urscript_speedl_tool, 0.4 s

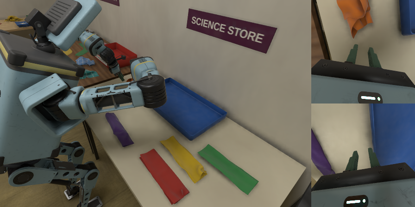R -55 593 828, 11 99 10, 75 -14 65, 30. L -226 637 1110, 35 91 21, 27 12 -96, 31. Base. Camera 714, 1 62 79, 100 -2 0

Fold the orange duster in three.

speedl(in_tool([0.000, 0.000, 0.000, 0.00, 0.00, 0.00]), a=5) # right
rq_move(186) # right
speedl(in_tool([0.000, -0.038, 0.027, 0.11, 0.11, -0.54]), a=5) # left
rq_move(184) # left
set_base([0.000, 0.000, 0.000])
